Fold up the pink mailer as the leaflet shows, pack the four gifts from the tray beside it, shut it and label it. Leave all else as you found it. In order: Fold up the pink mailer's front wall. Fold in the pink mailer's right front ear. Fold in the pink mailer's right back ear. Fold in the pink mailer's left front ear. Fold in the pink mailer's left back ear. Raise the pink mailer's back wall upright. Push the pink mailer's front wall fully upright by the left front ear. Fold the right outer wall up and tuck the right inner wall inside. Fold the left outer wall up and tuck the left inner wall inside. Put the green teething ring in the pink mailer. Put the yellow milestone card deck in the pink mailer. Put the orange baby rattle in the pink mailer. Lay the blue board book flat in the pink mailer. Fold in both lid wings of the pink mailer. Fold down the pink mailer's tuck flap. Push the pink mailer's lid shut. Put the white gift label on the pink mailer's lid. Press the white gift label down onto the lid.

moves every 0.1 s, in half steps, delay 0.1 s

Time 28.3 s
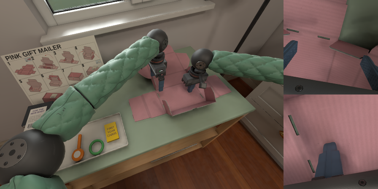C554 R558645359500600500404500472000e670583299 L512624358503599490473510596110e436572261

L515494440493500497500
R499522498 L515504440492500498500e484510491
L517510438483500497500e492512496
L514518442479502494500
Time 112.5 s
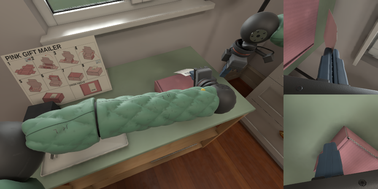C554 R584609353497600508464506407000e694548281 L549604353496540592487409539000e436556258

R473524568493500497500 L501538483
R457522565 L505544475e504530509
R442520550496500498500 L507540474e509526511
R427512524 L508540476e511532512
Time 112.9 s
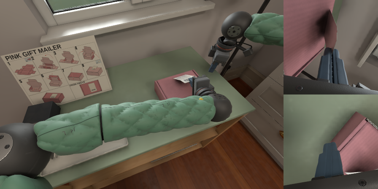C554 R576614367498600503464502407000e682551289 L550613349496540592487409539000e436561259

R418508499 L504540481e504536509
R410504488 L503534486e506532508
R412506487e423506529 L502522492e507524507
R415510487e423508529 L501510494e508516504
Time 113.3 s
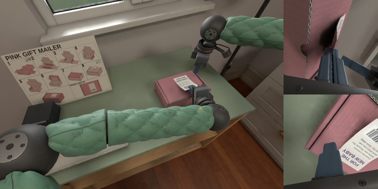C554 R559617367499600502464502407000e667551296 L551621346496540592487409539000e437566260

R422516487e427514527
R451526492 L501498497
R479534494
R496530498
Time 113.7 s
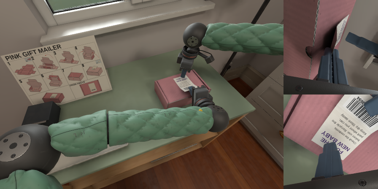C554 R546622365499600502464502407000e655552299 L551622346496540592487409539000e437567261

R499522498 L501496497500500500513
R499512498 L499494498
L498492497
hold
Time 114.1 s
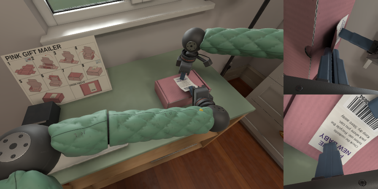C554 R545625365499600503464502407000e655554300 L551622346496540592487409539012e437566261

R498508497
hold
L499496496
L504494478
L509492463
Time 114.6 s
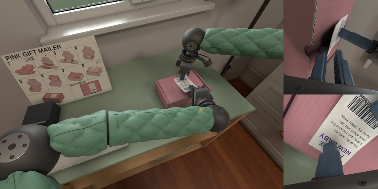C554 R545625365499600503464502407000e654554300 L551622346496540592487409539013e437566261

L507494471
hold
hold
hold
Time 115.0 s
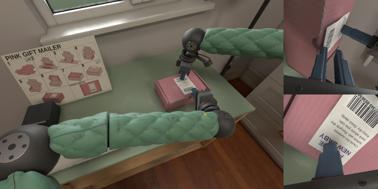C554 R545625365499600503464502407000e654554300 L553621341496540592487409539013e437566261

R500496493 L475480473502500499509e476492485
R503486483 L450462450502500499520e445478464
R510484457e516496494 L428452447e429476451
R518490440e528498491 L420448452500500500519e422478441
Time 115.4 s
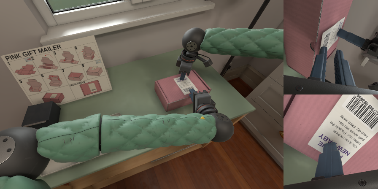C554 R545625364499600503464502407000e655554300 L548618336496539592487409538025e431563257

R514506457e515510497 L417448459e419478436
R505520482e497520507 L417452462500500500511e420482431
R499518498e487518509 L415454463e423486428
R497508499 L418456463500500500505e430488427
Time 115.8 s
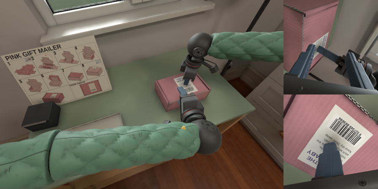C554 R548626356499600503464502407000e661553298 L531607326497539592487409538055e415557242

R501496494 L431462469
R503484486 L452472479
R512484463 L476484489
R518492445
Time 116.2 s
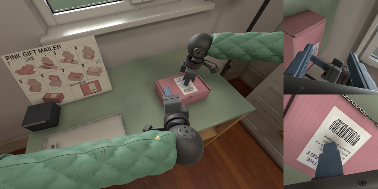C554 R549625355499600503464502407000e662553298 L516600320497539592487409539060e402554228

R516508458e517508496
R507520486e496512505
R501516497
R499506498
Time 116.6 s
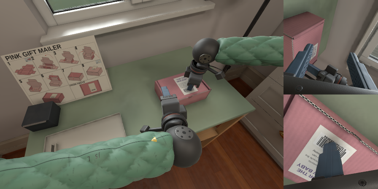C554 R551626347499600503464502407000e667552296 L515599320497539592487409538060e401554227

R499488498
R502470499500500500518 L501498497
R516456499500500500500
R532450498500500500540e515488490
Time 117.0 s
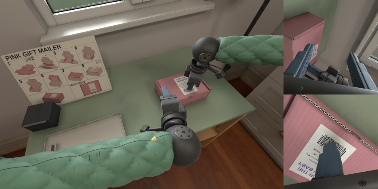C554 R551624348499600503464502407000e667551296 L515599320497539592487409539060e401554227

R550440500500500500540e529484483
R564428503500500500540e541484478
R570426504500500500540e544486476
R569428502500500500540e539488476
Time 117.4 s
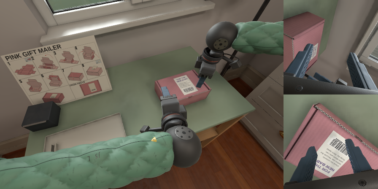C554 R561611348499600503464502407061e676547291 L515599319497539592487409538060e401554227

R559438502500500500529e530490480
R542456501e517494489
R519476499
R504490499
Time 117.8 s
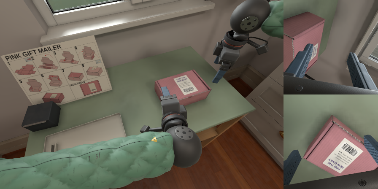C554 R574599349499600503464502407110e685543285 L516599319497539592487409538060e401554227

hold
hold
hold
R499496496
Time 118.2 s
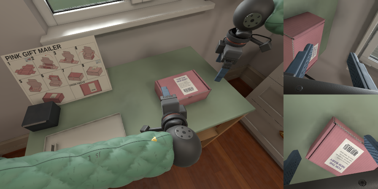C554 R575598349499600503464502407110e685543284 L516599320497539592487409539060e401554227

R498496494
R497494495
R495494496
hold
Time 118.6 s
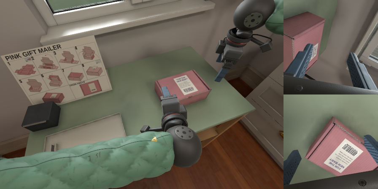C554 R574597349499600503464502407110e685543284 L516599320497539592487409538060e401554227

hold
R501498497
hold
hold
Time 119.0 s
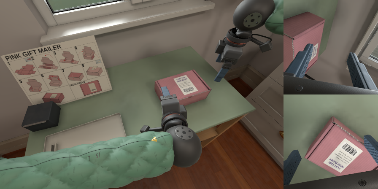C554 R574598349499600503464502407110e685543285 L516599320497539592487409538060e401554227

hold
hold
hold
hold
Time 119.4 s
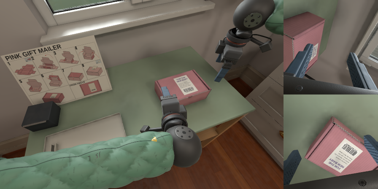C554 R574598349499600503464502407110e685543284 L516599320497539592487409538060e401554227

done
